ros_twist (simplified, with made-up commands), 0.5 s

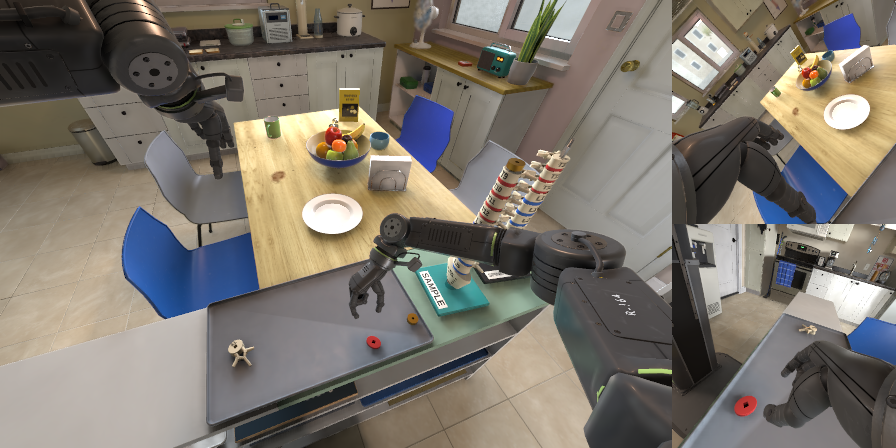R 424 -126 88, -44 -6 -90, -13 99 -1, 26, tips 13 13 104, 13 66 105, 5 37 62, -8 34 55, -18 32 49. L 556 120 435, 0 0 -100, -100 0 0, 81, tips 13 10 103, 18 -89 104, 3 -90 105, -11 -90 102, -24 -88 86. Base. Head -8 44. Camera 136 -12 663, 71 -10 -70, -14 -99 0

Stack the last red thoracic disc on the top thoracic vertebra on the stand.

right_twist: {linear: {x: -0.017, y: 0.001, z: -0.023}, angular: {x: 0.01, y: -0.01, z: 0.19}}
right_gripper: {position: 0.026}
right_thumb: {thumb_x: 0.000, thumb_y: 0.000, thumb_z: 0.000}
right_index: {index_x: 0.000, index_y: 0.000, index_z: 0.000}
right_middle: {middle_x: 0.000, middle_y: 0.000, middle_z: 0.000}
right_ring: {ring_x: 0.000, ring_y: 0.000, ring_z: 0.000}
right_little: {little_x: 0.000, little_y: 0.000, little_z: 0.000}
left_twist: {linear: {x: 0.000, y: 0.001, z: 0.000}, angular: {x: 0.00, y: 0.00, z: 0.00}}
left_gripper: {position: 0.081}
left_thumb: {thumb_x: 0.000, thumb_y: 0.000, thumb_z: 0.000}
left_index: {index_x: 0.000, index_y: 0.000, index_z: 0.000}
left_middle: {middle_x: 0.000, middle_y: 0.000, middle_z: 0.000}
left_ring: {ring_x: 0.000, ring_y: 0.000, ring_z: 0.000}
left_little: {little_x: 0.000, little_y: 0.000, little_z: 0.000}
cmd_vel: {linear: {x: 0.000, y: 0.000}, angular: {z: 0.000}}
head: {pan: 0.00, tilt: 0.00}
